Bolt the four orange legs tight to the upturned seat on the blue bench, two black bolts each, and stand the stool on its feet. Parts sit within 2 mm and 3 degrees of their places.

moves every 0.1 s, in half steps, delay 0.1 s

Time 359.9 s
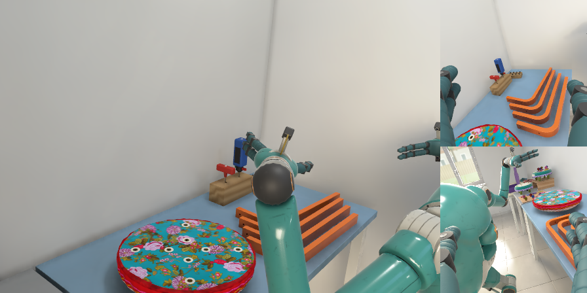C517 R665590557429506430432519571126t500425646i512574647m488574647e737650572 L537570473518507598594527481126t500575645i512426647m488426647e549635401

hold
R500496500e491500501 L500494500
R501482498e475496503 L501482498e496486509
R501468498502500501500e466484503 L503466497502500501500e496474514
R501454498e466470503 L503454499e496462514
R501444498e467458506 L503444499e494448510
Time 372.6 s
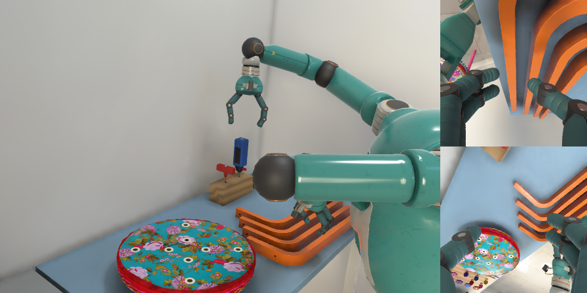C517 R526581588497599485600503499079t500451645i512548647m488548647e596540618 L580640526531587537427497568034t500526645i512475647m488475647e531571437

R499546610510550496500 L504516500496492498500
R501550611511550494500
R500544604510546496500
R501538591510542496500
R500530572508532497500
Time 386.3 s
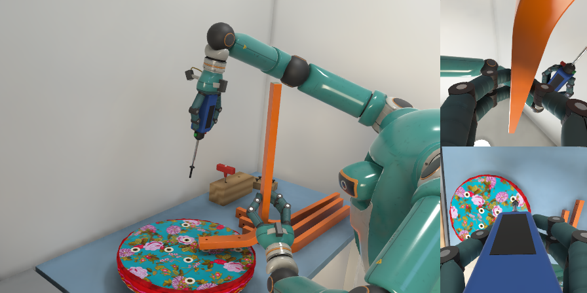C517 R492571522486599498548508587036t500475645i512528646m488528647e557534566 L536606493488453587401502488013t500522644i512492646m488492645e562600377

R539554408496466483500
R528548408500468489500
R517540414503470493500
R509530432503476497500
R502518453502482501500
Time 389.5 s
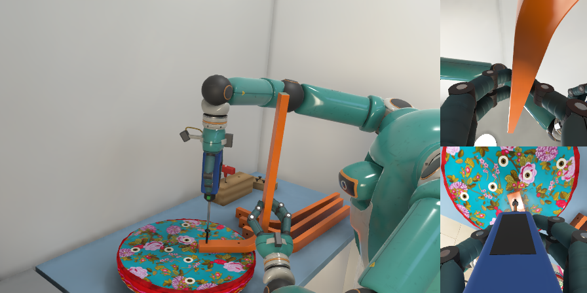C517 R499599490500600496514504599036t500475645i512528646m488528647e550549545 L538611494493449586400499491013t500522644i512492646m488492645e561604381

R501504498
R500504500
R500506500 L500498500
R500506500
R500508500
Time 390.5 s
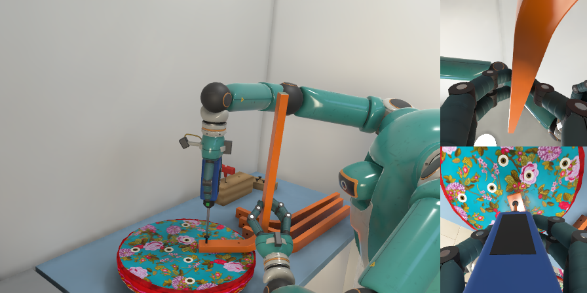C517 R499603490500600496514504599036t500475645i512528646m488528647e550551545 L538611493493449586400499491013t500522644i512492646m488492645e561604381

R502502501
hold
L500500500
hold
hold
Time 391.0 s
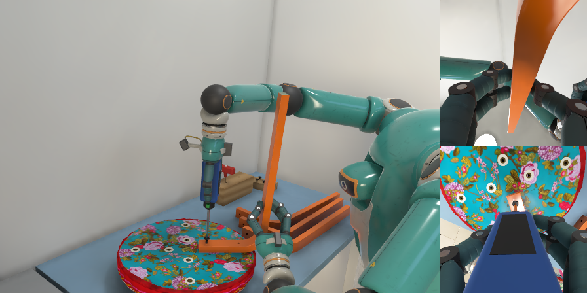C517 R499604490500600496514504599036t500475645i512528646m488528647e550552546 L538611493493449586400499491013t500522644i512492646m488492645e561604381

R500500500
R500506500
R500512500
R500516500
R500520500
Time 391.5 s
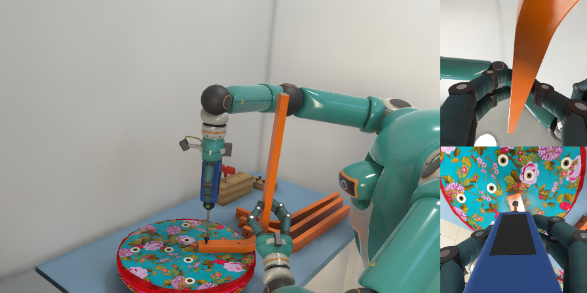C517 R499605490500600496514504599036t500475645i512528646m488528646e550552546 L538611493493449586400499491013t500522644i512492646m488492645e561604381

hold
R500522500
hold
hold
hold
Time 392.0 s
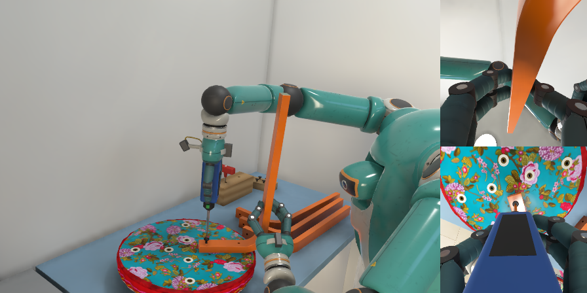C517 R499605490499600496514504599035t500475645i512528646m488528646e550552546 L538612494493449586400499491013t500522644i512492646m488492645e561604381

hold
hold
hold
hold
Lm500523486
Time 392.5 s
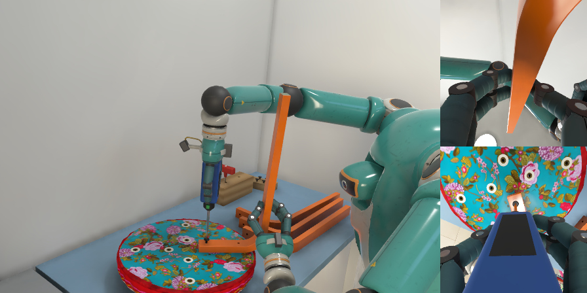C517 R499605490500600496514504599035t500475645i512528646m488528646e550552546 L538612494493449586400499491013t500522644i512492646m488492645e561604381

hold
R500520500
hold
R500520500
R500522500
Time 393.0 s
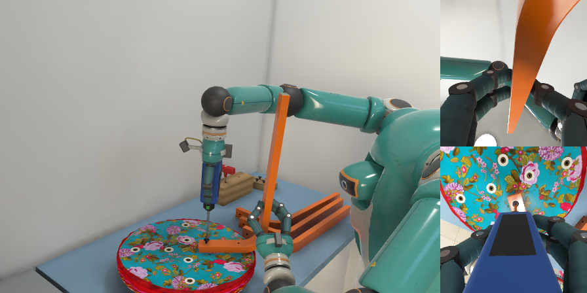C517 R499605490500600496514504599035t500475645i512528646m488528646e550553546 L538611494493449586400499491013t500522644i512492646m488492645e561604381

hold
hold
hold
hold
hold
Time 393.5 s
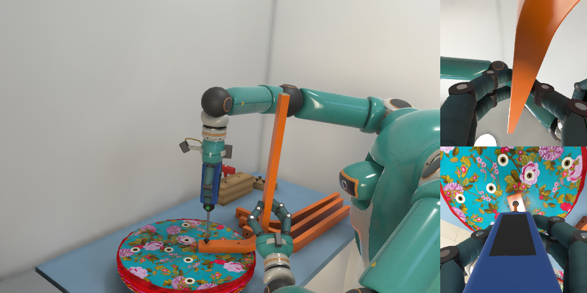C517 R499606490500600496514504599035t500475645i512528646m488528646e550553546 L538611493493449586400499491013t500522644i512492646m488492645e561604381

R500520500
R498522499
hold
R499522502
hold
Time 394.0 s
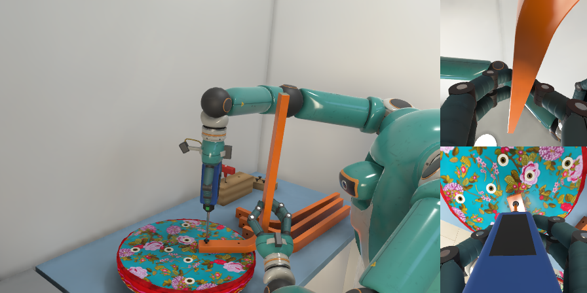C517 R499606490500600496514504599035t500475645i512528646m488528646e550553545 L538611493493449586400499491013t500522644i512492646m488492645e561604381

R500522500
R500522500
hold
R499522502
R499524502
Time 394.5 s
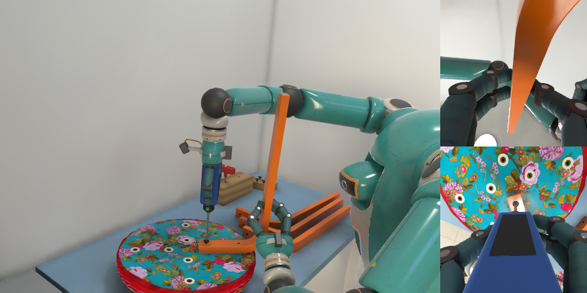C517 R499606490500600496514504599035t500475645i512528646m488528646e550553546 L538611493493449586400499491013t500522644i512492646m488492645e561604381

hold
hold
hold
hold
hold
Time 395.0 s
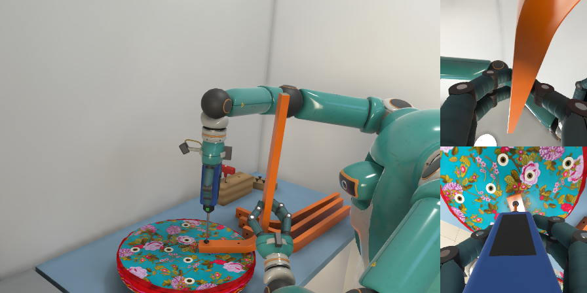C517 R499607490500600496514504599035t500475645i512528646m488528646e550553546 L538611493493449586400499491013t500522644i512492646m488492645e561604381

R500516500
R500508500500502500500
R497494501
R495476507500502500500
R485454520501508503500
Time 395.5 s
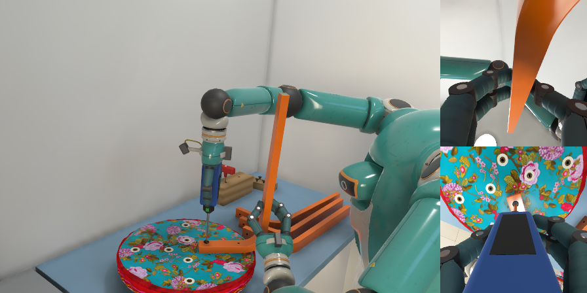C517 R499607490500600496515504599036t500475645i512528646m488528647e550553546 L538611493493449586400499491013t500522644i512492646m488492645e561604381

R474444537502516505500
R460448553504524506500
R451454566502530505500
R449470576498536504500
R453490580495540502500
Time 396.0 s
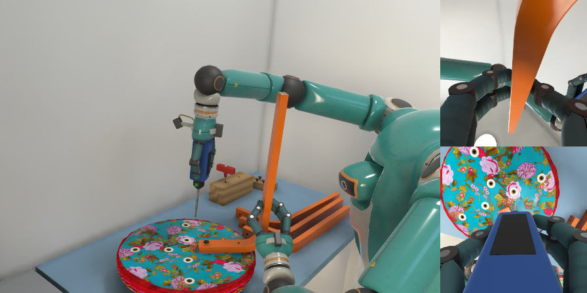C517 R490593501495600498531503595036t500475645i512528646m488528647e551546547 L538611493493449586400499491013t500522644i512492646m488492645e561604381

R460512581491544501500
R467524579486546498500
R476530579484544497500
R486532581486544498500
R506528585490544498500
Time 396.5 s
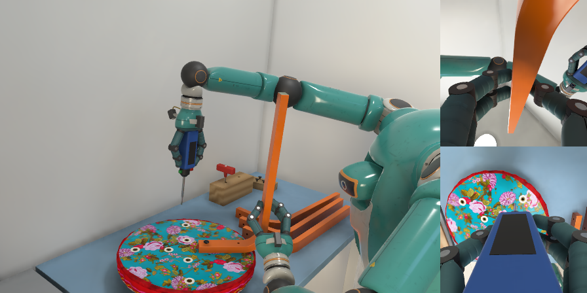C517 R480596523494599491567511574036t500475645i512528646m488528647e551549558 L537611493493449586400499491013t500522644i512492646m488492645e561604381

R526522589494542498500
R547516596496540498500
R565514599499540497500
R573512600502540496500
R576510599502538494500
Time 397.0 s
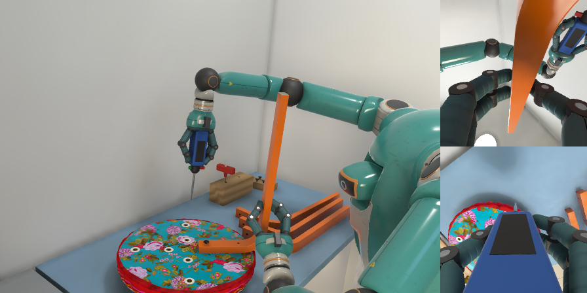C517 R489602548491599488590513541035t500475645i512528646m488528647e560552588 L537611493493449586400499491013t500522644i512492646m488492645e561604381

R575510601500538494500
R575510601500538496500
R573512600502538496500
R573512600502538494500
R575510601502540494500
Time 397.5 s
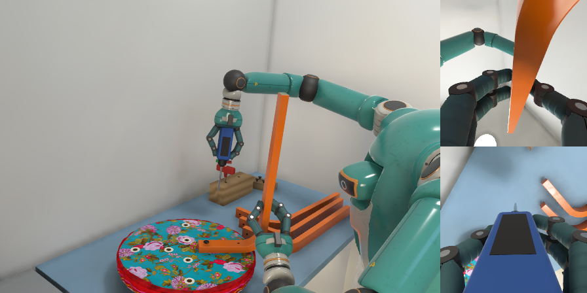C517 R510605575491599492599509506035t500475645i512528646m488528647e582552612 L538611493493449586400499491013t500522644i512492646m488492645e561604381

R575510601502540496500
R573510600502538496500
R573510600502538494500
R573510600502538494500
R575510601502538496500
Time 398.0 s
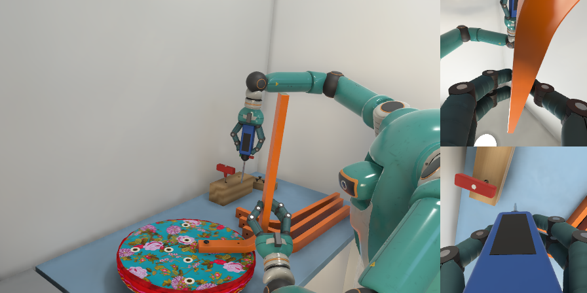C517 R531608603493600497595506469035t500475645i512528646m488528647e606549624 L538611493493449586400499491013t500522644i512492646m488492645e561604381

R575510601502538496500
R573510600502538494500
R570510597502538494500
R565512588502534496500
R553518570502528496500
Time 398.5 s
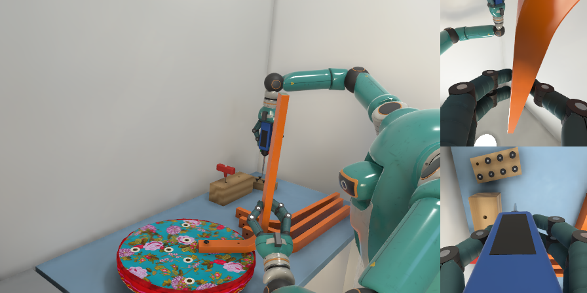C517 R552611630497600500578503437035t500475645i512528646m488528647e627544627 L538611493493449586400499491013t500522644i512492646m488492645e561604381

R539524551501520498500 Lt500475490m500524485
R522526531503512499500
R511524515
R503518503
R500512500500500500500
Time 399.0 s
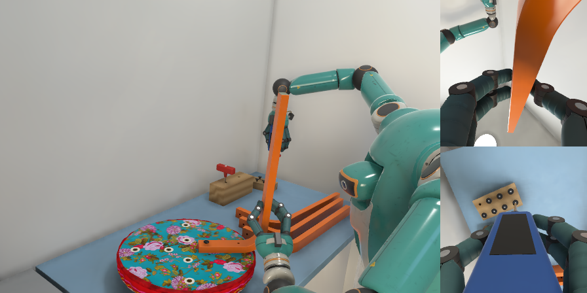C517 R561618642498600502566503425035t500475645i512528646m488528647e633543626 L538611494493449586400499491013t500522645i512492646m488492645e561604381

hold
hold
hold
R499498497
R499500497497500501500
R498504499
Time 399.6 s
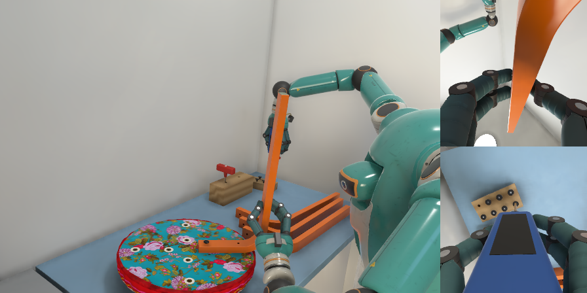C517 R561620642498600502566503425035t500475645i512528646m488528647e632543626 L538611493493449586400499491013t500522645i512492646m488492645e561604381

R500506500
R499508497
R499508497
R500508500
R500508500
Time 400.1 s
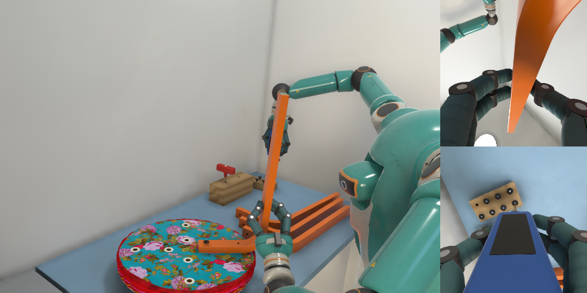C517 R561622642498600501566502425035t500475645i512528646m488528647e632544627 L538611493493449586400499491013t500522645i512492646m488492645e561604381

R500508500
R500504500
hold
hold
R502498501
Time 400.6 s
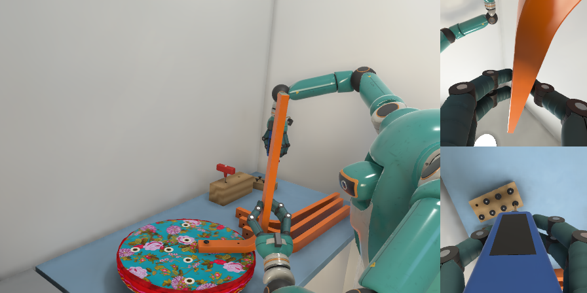C517 R561623642498600501566502425035t500475645i512528646m488528646e631544627 L538611493493449586400499491013t500522645i512492646m488492645e561604381

R502490501
R500476500
R498460499
R497448497499498502500
R494444489499496502500
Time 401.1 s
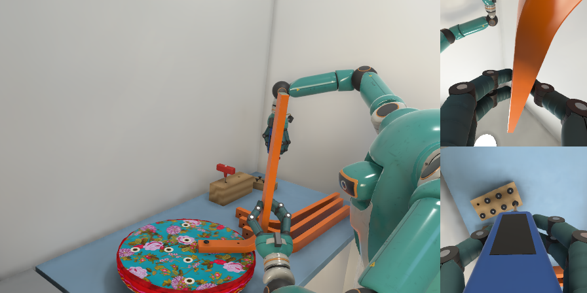C517 R561619642498600501566502425036t500475645i512528646m488528647e632543626 L538611494493449586400499491013t500522645i512493646m488492645e561604381

R481448468500490500500
R463456443502482501500
R447466419502476501500
R436472404504470502500e446508499 Le500500500
R431476395503466503500e432508496
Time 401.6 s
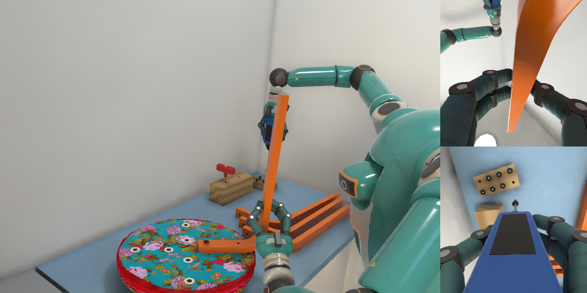C517 R553606630497600501575503434035t500475645i512528646m488528647e629543626 L538611493493449586400499491013t500522645i512493646m488492645e561604381

R431476395503466503500e425512492
R433478396502468501500e418512487
R431476395501468503500
R432476393503466503500
R431474395503466503500
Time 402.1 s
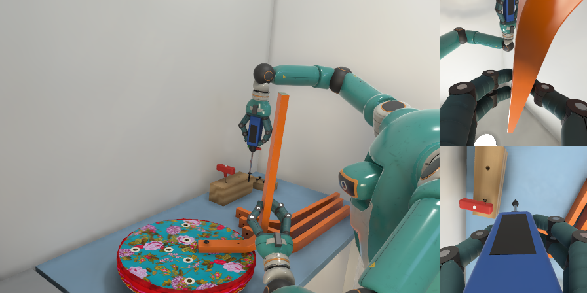C517 R534601602494600502592506461035t500475645i512528646m488528647e607546624 L538611494493449586400499491013t500522645i512493646m488492645e561604381

R431476395501468503500
R431478395501468503500
R433476396503466503500
R433474396503466503500
R432474393503468503500
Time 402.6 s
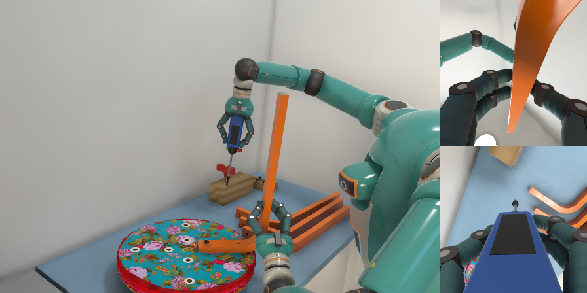C517 R515595574491600502599509492035t500475645i512528646m488528647e582547611 L538611494493449586400499491013t500522645i512493646m488492645e561604381

R432476393503468503500
R431476395503466503500
R433476396503466503500
R433476396503468503500
R432476398503468503500
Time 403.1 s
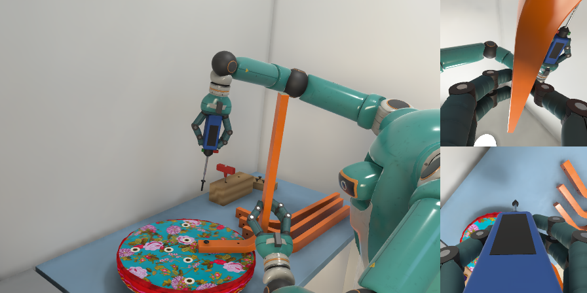C517 R495588545488599502596512524035t500475645i512528646m488528647e561545586 L538611493493449586400499491013t500522645i512493646m488492645e561604381

R438478400503466503500
R445480408503464503500
R467486430503460503500
R492492451503456503500
R512498472504454502500
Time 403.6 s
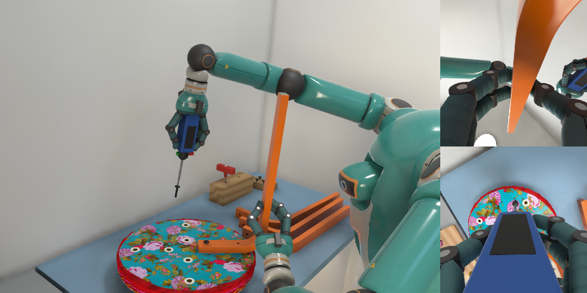C517 R479583520485599500583513555035t500475645i512528646m488528647e552542554 L538611493493449586400499491013t500522645i512493646m488492645e561604381

R523502481504452500500
R528504486505450498500
R530504485505450498500
R536504482505454498500
R547506476503458497500
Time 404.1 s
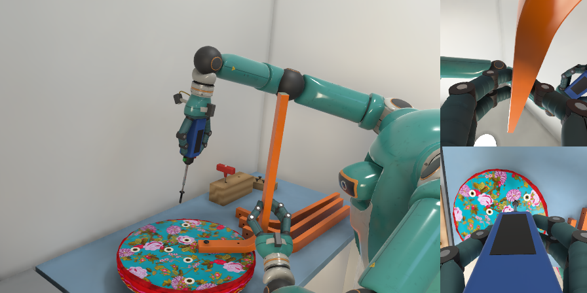C517 R485584514486599498549509587035t500475645i512528646m488528647e552543557 L538611493493449586400499491013t500522645i512493646m488492645e561604381

R566508462500466494500
R582510450502474490500
R596512443501480487500
R600514438499484487500
R590518447500488489500
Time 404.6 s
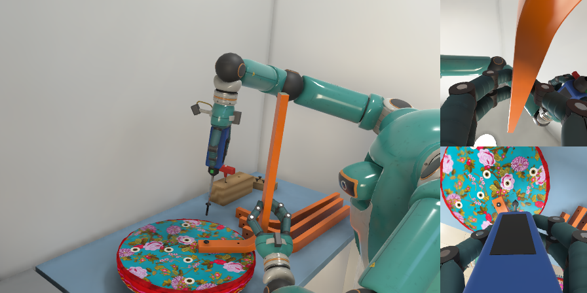C517 R504587502493600496521505598035t500475645i512528646m488528647e552544562 L538611493493449586400499491013t500522645i512493646m488492645e561604381

R570522458501492492500
R541528474500496494500
R518530488500498496500
R505524498
R502516501
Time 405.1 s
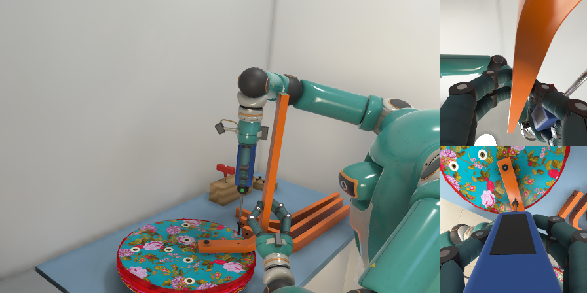C517 R521594492500600496515504599035t500475645i512528646m488528647e551548560 L538611493493449586400499491013t500522645i512493646m488492645e561604381

R500506500
hold
hold
hold
R500500500
hold
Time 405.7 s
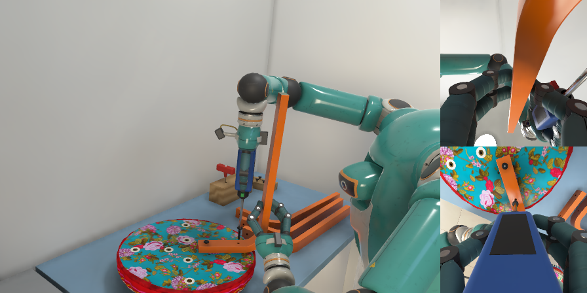C517 R521596492500600496515504599035t500475645i512528646m488528647e551549560 L538611493493449586400499491013t500522645i512493646m488492645e561604381

R500502500
R501504498
R503506499
R502506501
R499504502
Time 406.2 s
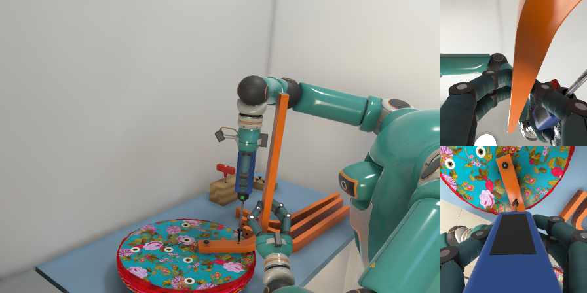C517 R521598492500600496515504599035t500475645i512528646m488528647e551550560 L538611493493449586400499491013t500522645i512493646m488492645e561604381

R500504500
R500504500
R500504500
R500506500
R501508498 L501498498502502501500
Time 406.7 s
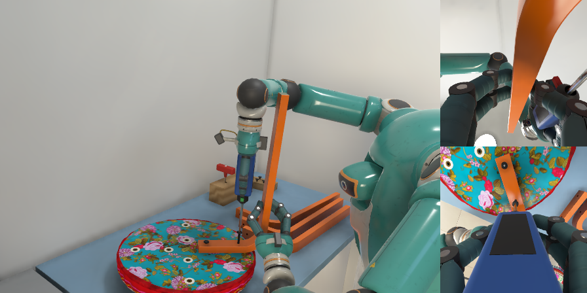C517 R521600492500600496515504599035t500475645i512528646m488528647e551551561 L538611493493449586400499491013t500522645i512493646m488492645e561604381

R501508498
R500508500
R502510501
R502510501
R500508500
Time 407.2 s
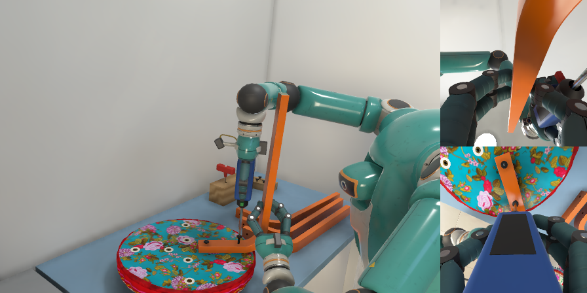C517 R521603492500600496515504599035t500475645i512528646m488528647e551553561 L538611493493449586400499491013t500522645i512493646m488492645e561604381

R500504500 L502500501
R500502500
hold
hold
hold
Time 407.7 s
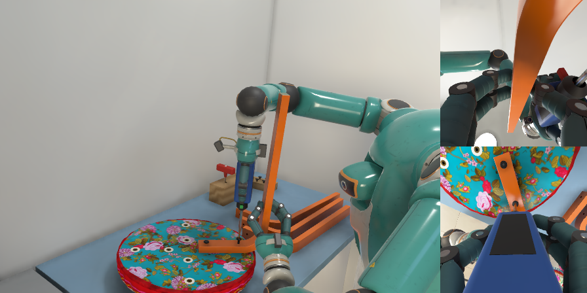C517 R521604492500600496515504599035t500475645i512528646m488528647e551554561 L538611493493449586400499491013t500522645i512493646m488492645e561604381

R501500498
R501506498
R500512500
R500516500
R500520500 Li500520490
